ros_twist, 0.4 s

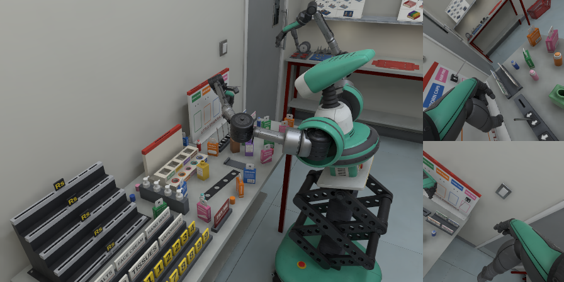R 443 -399 1237, 0 0 -100, 100 0 0, 96, tips 15 -12 123, 21 106 124, 4 106 125, -13 107 122, -28 104 102. L 613 -25 970, 9 -1 -100, 2 100 -1, 24, tips 15 -19 124, 15 -74 125, 6 -43 74, -10 -40 66, -21 -39 60. Base. Camera -129 1293 1675, 47 -72 -51, -85 -52 -3

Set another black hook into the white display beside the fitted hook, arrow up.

right_twist: {linear: {x: 0.000, y: 0.000, z: 0.000}, angular: {x: 0.00, y: 0.00, z: 0.00}}
right_gripper: {position: 0.096}
right_thumb: {thumb_x: 0.000, thumb_y: 0.000, thumb_z: 0.000}
right_index: {index_x: 0.000, index_y: 0.000, index_z: 0.000}
right_middle: {middle_x: 0.000, middle_y: 0.000, middle_z: 0.000}
right_ring: {ring_x: 0.000, ring_y: 0.000, ring_z: 0.000}
right_little: {little_x: 0.000, little_y: 0.000, little_z: 0.000}
left_twist: {linear: {x: -0.007, y: 0.085, z: -0.126}, angular: {x: 0.02, y: 0.66, z: 0.01}}
left_gripper: {position: 0.025}
left_thumb: {thumb_x: 0.000, thumb_y: 0.000, thumb_z: 0.000}
left_index: {index_x: 0.000, index_y: 0.000, index_z: 0.000}
left_middle: {middle_x: 0.000, middle_y: 0.000, middle_z: 0.000}
left_ring: {ring_x: 0.000, ring_y: 0.000, ring_z: 0.000}
left_little: {little_x: 0.000, little_y: 0.000, little_z: 0.000}
cmd_vel: {linear: {x: 0.000, y: 0.000}, angular: {z: 0.000}}
